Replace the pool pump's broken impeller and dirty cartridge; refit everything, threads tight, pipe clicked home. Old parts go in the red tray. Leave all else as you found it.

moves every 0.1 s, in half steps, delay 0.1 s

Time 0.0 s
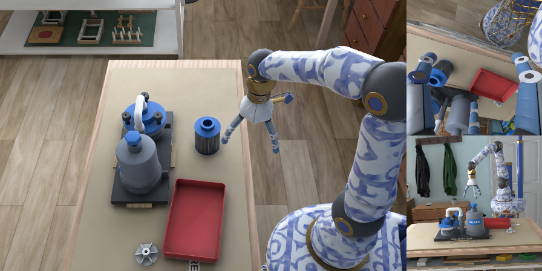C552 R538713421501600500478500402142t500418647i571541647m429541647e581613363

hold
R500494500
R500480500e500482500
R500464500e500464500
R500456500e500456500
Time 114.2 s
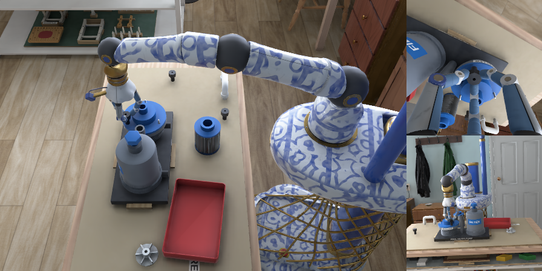C552 R442732455499600500498500600022t500481646i515510646m483510646e521656438

R500498500502390499500
R500498500500388500500
R500498500500390500500
R500498500500390500500
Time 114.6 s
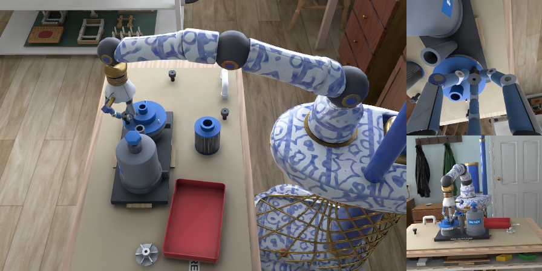C552 R441732455500600500417500556022t500481646i515510646m483510646e521655442

R500498500501390502500i482486489
R502498499501388502500
R502498499502390499500
R499498498502390499500
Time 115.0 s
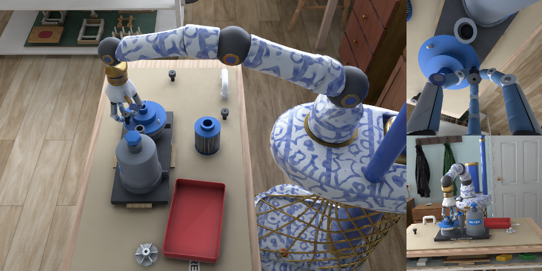C552 R441731455500600500401499486022t500481646i516510646m483510646e521654444

R502498499500390500500
R502498499500390500500
R500498500501388502500
R500498500501390502500
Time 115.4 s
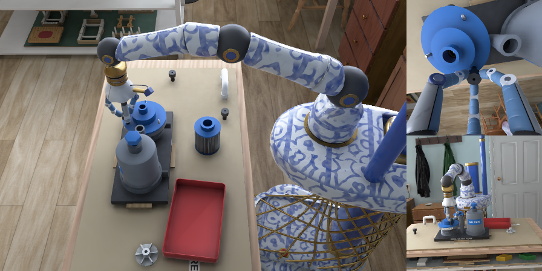C552 R441731455500600500445500416022t500481646i516510646m483510646e521654446

R502498499502390499500
R502498499502392499500
R500498500500390500500
R500498500501388502500
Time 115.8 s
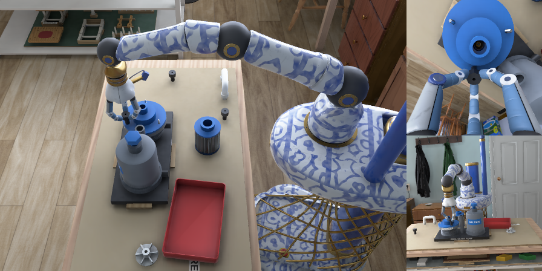C552 R441731455500600500536500407022t500481646i516510646m483509646e522655450

R500498500501390502500
R500498500500390500500
R500498500500394500500
R500498500501418502500
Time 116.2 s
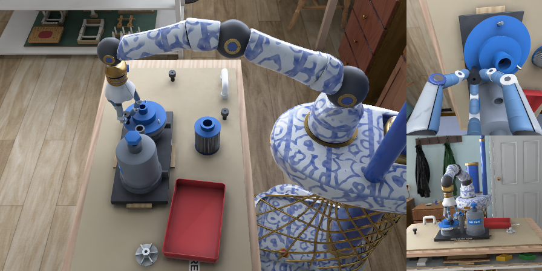C552 R441731455500600500589500455022t500481646i516510646m483510646e522655452

R500498500500448500500
R502502499500462500500e499510523
R502500499500468500500t500510495i488489492m514493493e504518545
R500498500500482500500t500511495i487489492
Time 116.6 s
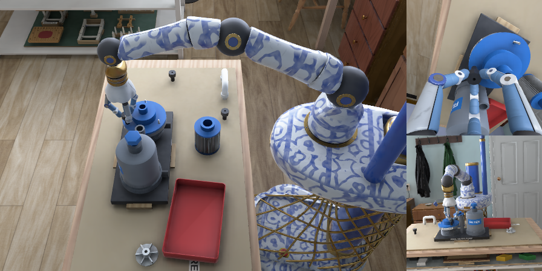C552 R442731455500600500600500494022t500481646i516510646m484509646e522656455

R498498501500494500500t500513494i484488490m516492492
Rt500512495i486489492m514493493
Rt500511495i487490492m513493493
Rt500508496i490492494m510494495
R500498500500502500500t500502499i497498499m503498499
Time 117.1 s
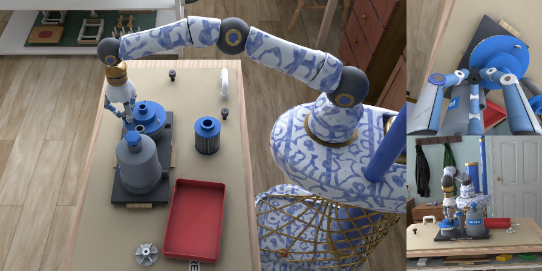C552 R441731455500600500600500500022t500481646i516509646m484510646e522658459

Rt500499500i501500500m499500500
Rt500499500i501500500m499501500
Rt500498500i501501500m499501500
R500496500t500498500i502501500m498501500
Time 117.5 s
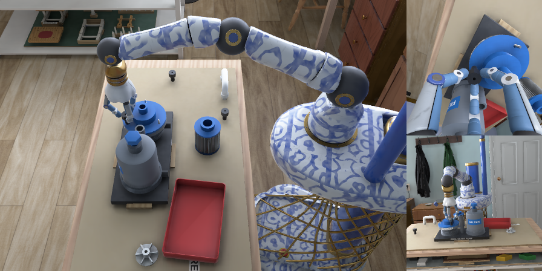C552 R441731455500600500600500499026t500479646i518511647m482511647e522658458

R500494500500508500500t500497500
R500496500500534500500t500499500
R500498500500562500500t500499500i502501500m499501500e503500503
R500500500500588500500m499500500
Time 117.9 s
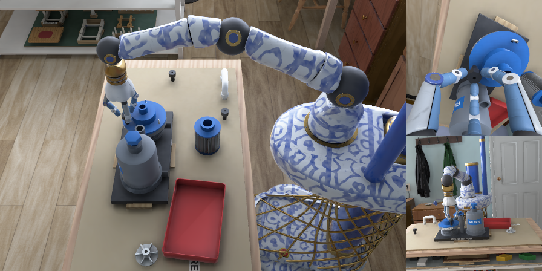C552 R441730455500600500598500481030t500476646i520512647m480512647e522658458

R501500502498604501500t500499500m499500500
R500498500498610501500m499500500
R502498499500612500500
R502500499500612500500
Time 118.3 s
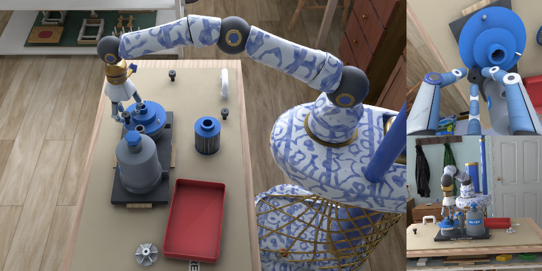C552 R441730455500600500556500417032t500476646i521512647m479512647e522657458

R500500500498612501500
R500500500497612499500
R502500499499612498500
R500500500500610500500
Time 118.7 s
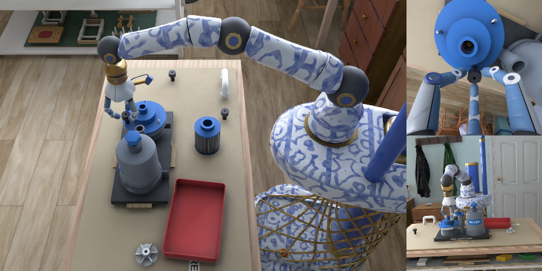C552 R441731455500600500474500404033t500475646i521512647m479512647e522655455

R500498500500610500500
R500498500498612501500
R500500500498612501500
R502500499498610501500
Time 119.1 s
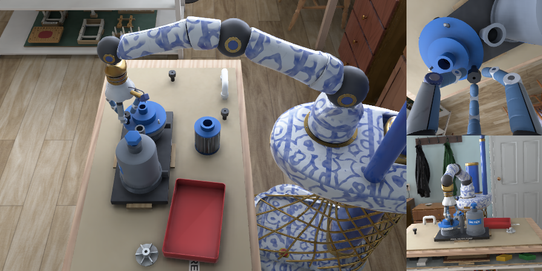C552 R441730455499600500410500457033t500475646i521512647m479512647e522654452

R500498500500610500500
R501498502499612498500
R500500500497610499500
R500500500498610501500
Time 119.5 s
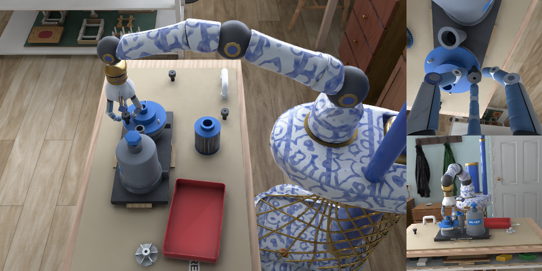C552 R442730455500600500408500539033t500475646i521512647m479512647e522654449

R500498500500608500500
R500498500500594500500
R500500500500572500500
R500500500500540500500
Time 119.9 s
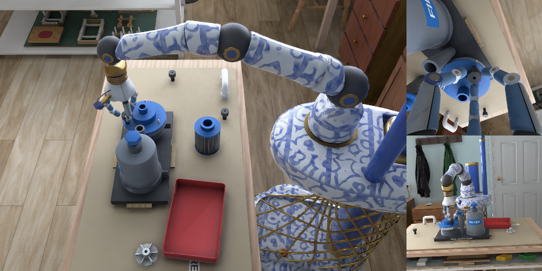C552 R441730455500600500460500592033t500475646i521512647m479512647e522654447

hold
hold
Ri499499500m501500500
R500504500t500504501i495497500m504497500
R498508501500498500500
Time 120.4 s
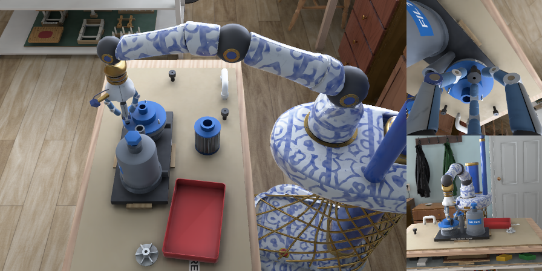C552 R441730455500600500470500596032t500475646i521512647m479512647e521654446

Rt500505500i495497499m504497500
R500500500500494500500t500506500i499499500m502499500
R500500500500470500500t500504498i495497498m505498498
R501500502500440500500t500510495i487492493m513493493
